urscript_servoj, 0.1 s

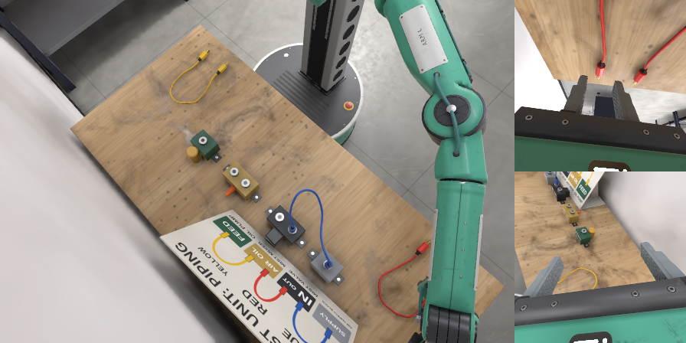R joints 54 39 -25 139 -110 82 -3, 479 -97 1181, 53 70 -48, 84 -37 39, 110. L joints 93 60 -122 27 -83 102 138, 459 831 933, -52 4 -85, -9 -100 0, 36. Torso joints 621. Base. Camera 734 588 1797, -18 -28 -94, -72 69 -7
servoj([0.9456, 0.6763, -0.4301, 2.4182, -1.9157, 1.4315, -0.0447]) # right
rq_move(0) # right
servoj([1.6186, 1.0550, -2.1306, 0.4743, -1.4519, 1.7799, 2.4154]) # left
rq_move(172) # left
set_torso([0.621])
set_base([0.000, 0.000, 0.0000])

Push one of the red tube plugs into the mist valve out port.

servoj([0.9455, 0.6765, -0.4296, 2.4192, -1.9153, 1.4314, -0.0442]) # right
servoj([1.5969, 1.0562, -2.1349, 0.4652, -1.4515, 1.7829, 2.4137]) # left
set_base([0.000, 0.000, 0.0002])
